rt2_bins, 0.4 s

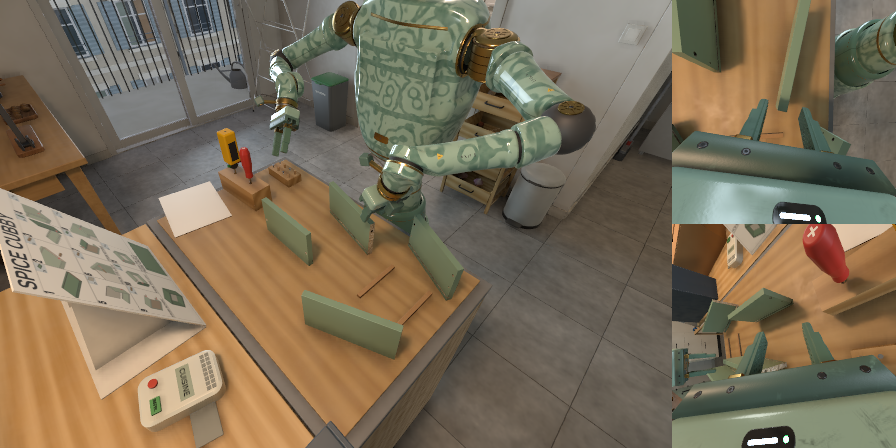R 445 -155 192, 60 44 -66, 0 -84 -55, 50. L 432 220 165, -10 -40 -91, -97 22 1, 44. Base. Camera 921 603 704, -50 -53 -68, -73 69 -1

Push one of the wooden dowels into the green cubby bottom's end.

0 121 118 118 118 122 141 192 128 128 128 128 128 128 153 128 128 128
